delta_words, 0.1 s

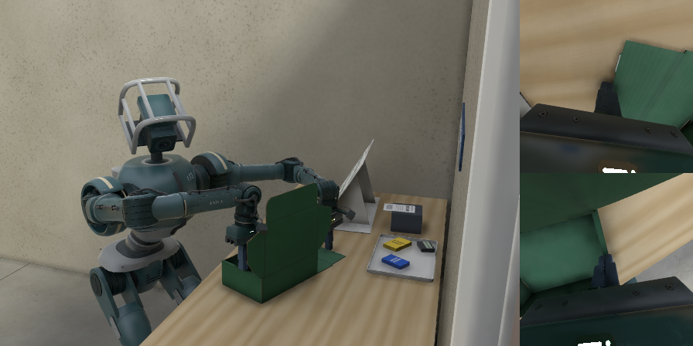R -51 677 1355, -7 99 -10, -70 -12 -70, 0. L 233 755 1652, 7 100 6, -69 9 -72, 0. Base. Camera 768, 0 28 96, 100 1 0

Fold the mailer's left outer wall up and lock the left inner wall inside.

R left 1 down 14 near 1 tipaway 0 open 5 L left 3 up 16 near 5 tipnear 1 tipleft 1 B500500500
